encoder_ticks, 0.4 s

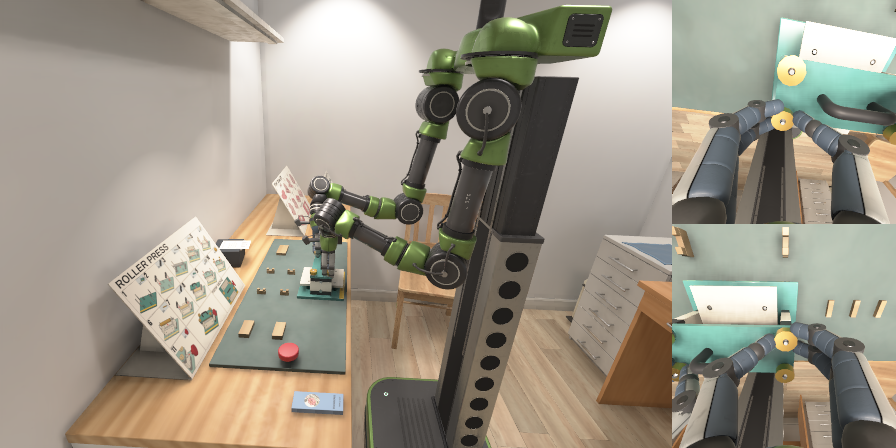R joints -4 3 105 42 -105 101, 471 -123 966, 0 0 -100, 10 -100 0, 15, tips 0 -16 145, 12 15 146, -12 16 146. L joints -22 -2 111 35 -89 121, 424 15 965, 0 0 -100, 5 -100 0, 12, tips 0 17 143, 12 -9 144, -12 -16 146. Torso joints 750. Base. Camera 377 961 1510, 3 -93 -37, -100 -4 3
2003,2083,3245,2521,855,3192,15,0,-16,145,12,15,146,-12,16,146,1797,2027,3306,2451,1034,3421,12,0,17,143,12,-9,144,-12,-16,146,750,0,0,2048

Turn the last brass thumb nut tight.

1986,2021,3314,2432,1064,3463,0,0,8,132,12,-5,138,-12,-4,138,1803,2039,3292,2485,979,3344,0,0,-4,133,12,5,138,-12,6,136,750,0,0,2048
